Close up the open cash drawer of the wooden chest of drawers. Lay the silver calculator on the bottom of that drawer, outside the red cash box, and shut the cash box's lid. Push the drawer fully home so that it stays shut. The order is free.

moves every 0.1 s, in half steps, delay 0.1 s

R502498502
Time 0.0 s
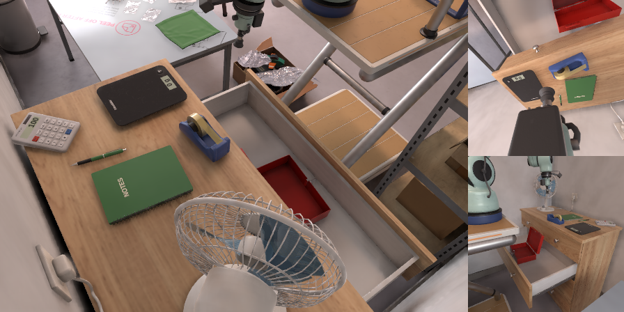C555 R514641430489599500545505411040e562522479

R490502499496504502500
R471508497493508507500
R451516494487514510500
R435524492482520514500
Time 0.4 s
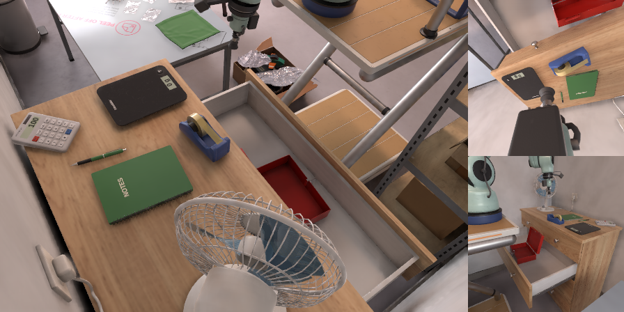C555 R510643430485599496541503409040e561523478

R420528489480526516500
R414530488478526517500
R408532487478526515500
R406532487477526513500
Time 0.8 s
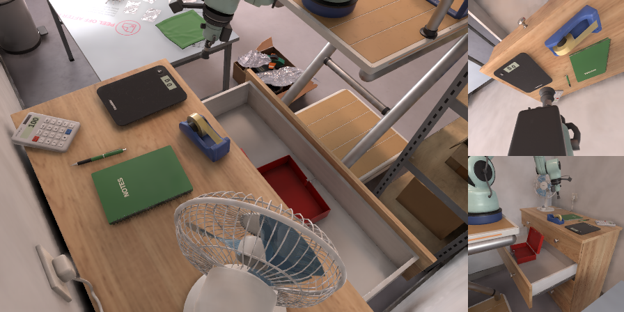C555 R491650427473595486524492403040e556529469

R402532487479528512500
R400534486479528511500
R402534485479526509500
R402534487481526506500
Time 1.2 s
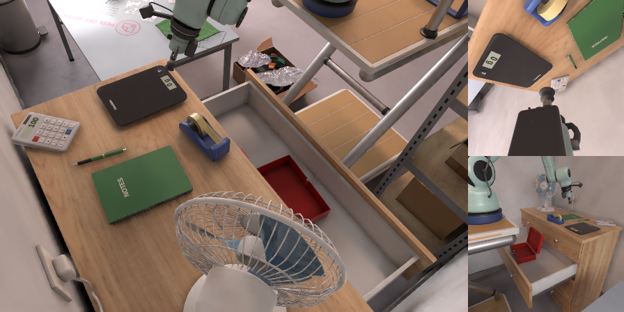C555 R469658424462590478504478402040e547539459

R402534485480524504500
R402534485480524504500
R402534487482524502500
R402534485482524502500
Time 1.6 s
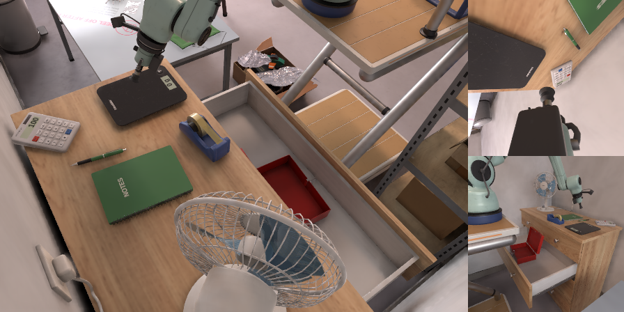C555 R448666421455585474487465407040e533552455

R402532487482524500500
R404532487482522498500
R404532487482520498500
R408532487484520498500
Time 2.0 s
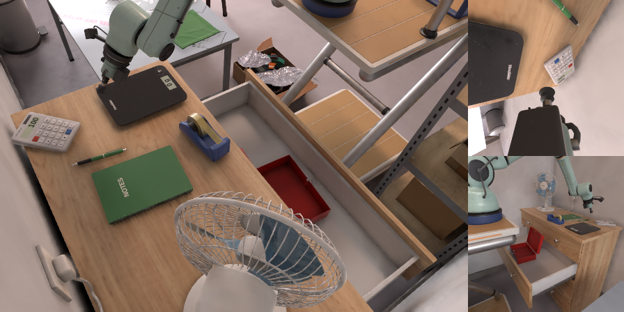C555 R426674418451582471471453416040e518567456

R422526489486518498500
R443518493490512499500
R467510496494508499500
hold
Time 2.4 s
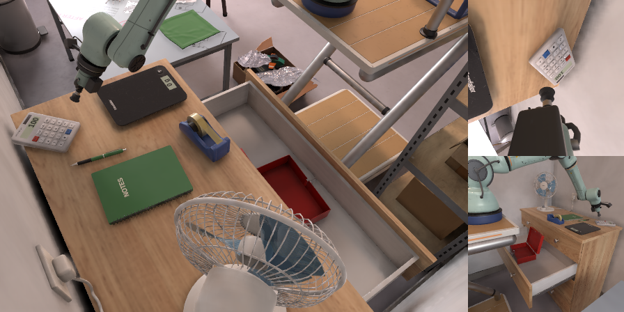C555 R410679416449580469461447425040e506582460

R500498500
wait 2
R502496500
hold
R504494500
R504494500
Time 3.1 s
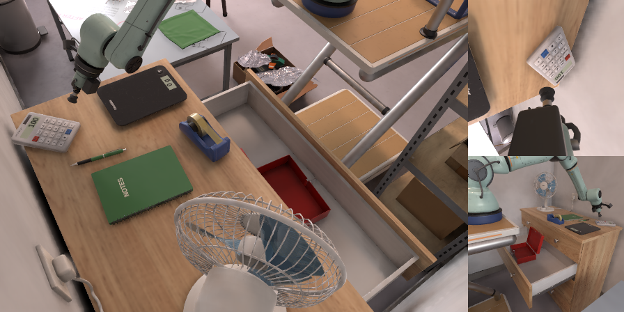C555 R409680416449580469460446425040e505584461

hold
hold
R489512491500500502500
R476530481e490558485
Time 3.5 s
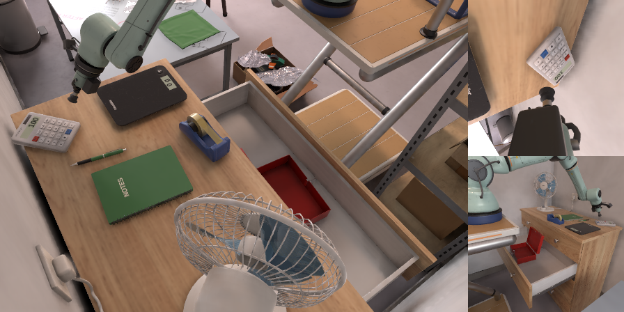C555 R409680415449580469461446425040e505584460

R464548472500500502500
R460552468498500504500
R469548479
R482536488
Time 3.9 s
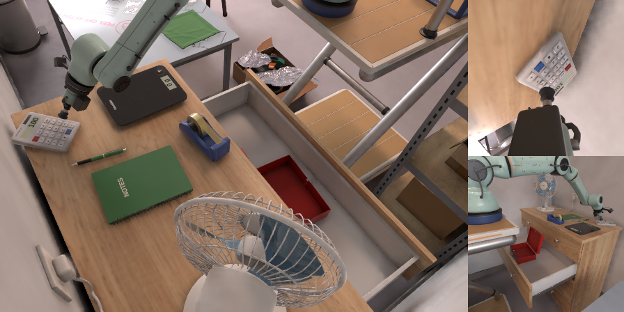C555 R401690409447579469462445426040e502601458

R491528495
R502524500
R515512506
R528504515
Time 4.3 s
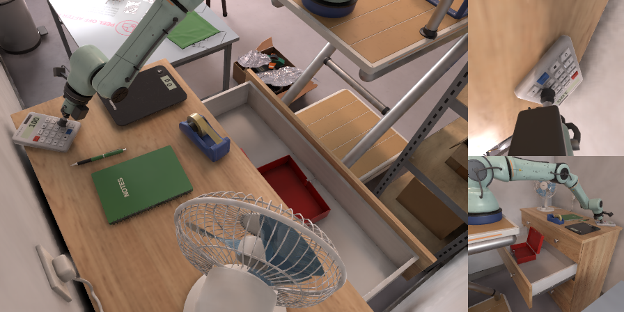C555 R400696409447579469462445426040e501611458

R534502518
R535502520
R535500520
R535500522
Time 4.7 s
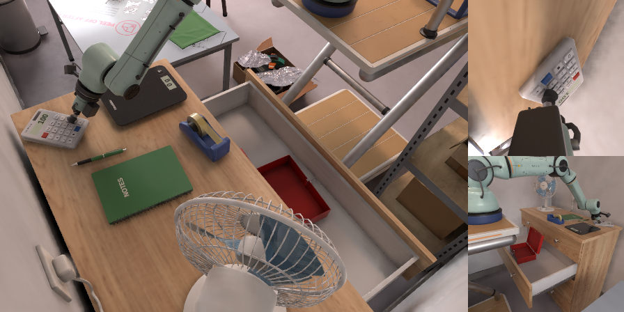C555 R406697412447579469462445426040e503603456

R535500522
R533498520
R524484513504500498500
R513468509505500493500
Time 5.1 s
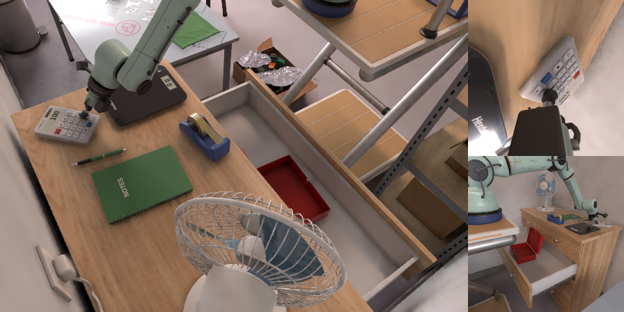C555 R413696416447579469462445426040e506596454

R509464505508500485500
R509468507514500478500
R509474505512500479500
R508480503508500485500
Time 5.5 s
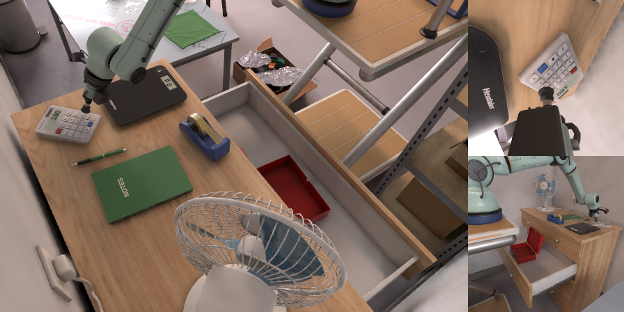C555 R414690417457587475456456422040e505589459

R504488502505500491500
hold
hold
hold
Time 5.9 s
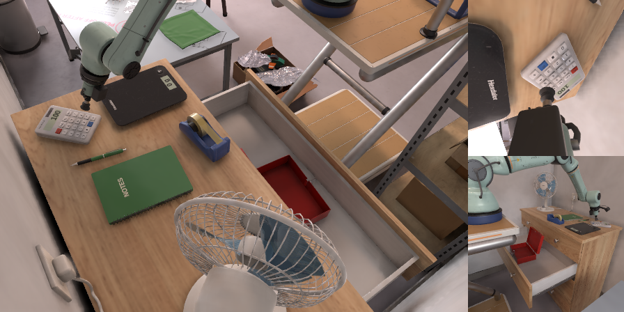C555 R415688417462590478453461421040e503588461

hold
R502498502
R500500502504500498500
R500504500507500491500
R498508498512500482500
R496510496519500476500
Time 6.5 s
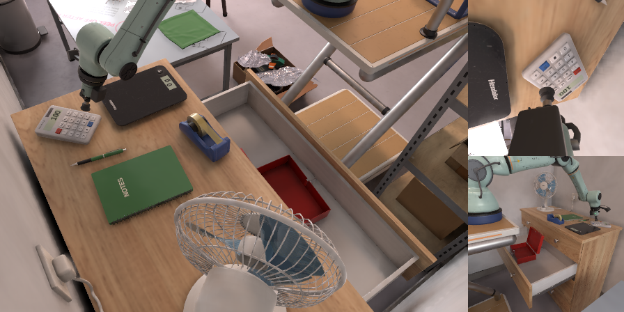C555 R415689417467592481451466419040e502590462

R496514496519502476460
R496518496516502478500
R498522498512500484500
R500526502
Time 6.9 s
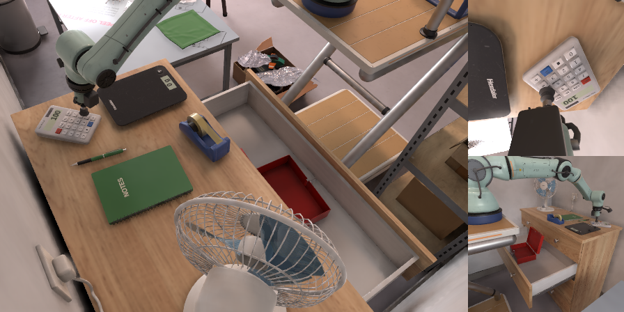C555 R413693416483598494447486417000e499606462

R500524500
R500518500
R502512500
R502508500
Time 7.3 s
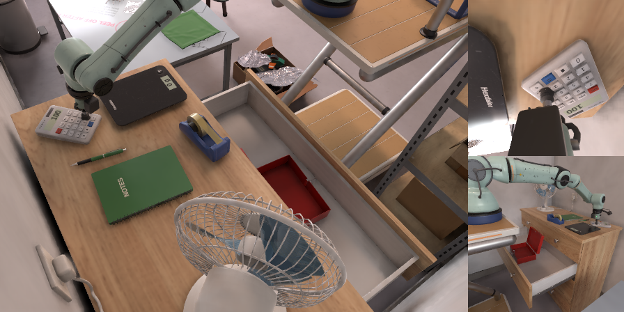C555 R413697416485599495447488416000e499616461

hold
R502506500500500500500
hold
hold
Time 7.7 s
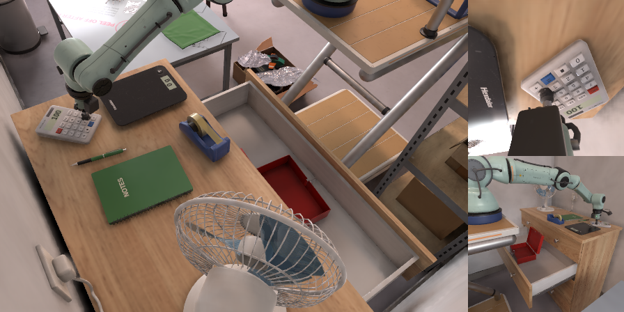C555 R413698416485599496447488416000e499618461

R504490502
R506476503
R509458505496500504500
R515448506495500507500
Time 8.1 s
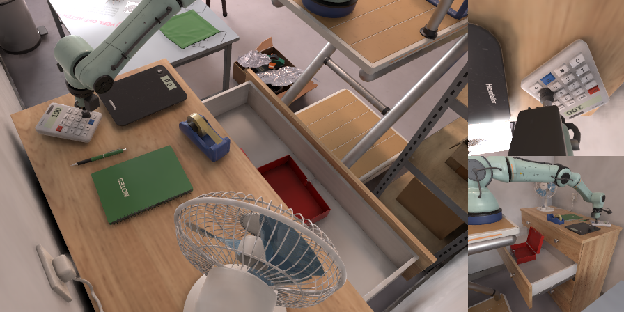C555 R414695417485599495447488416000e499614461

R521442512489500511500
R528442517486500516500
R528448519486500516500
R524462513489500511500
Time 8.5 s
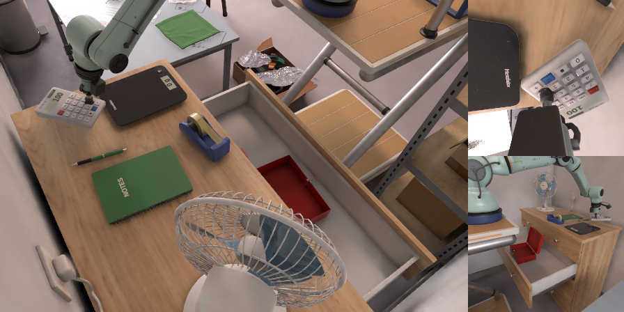C555 R419683419476596487448476418000e501590464

R511478507495500507500
hold
hold
hold
hold
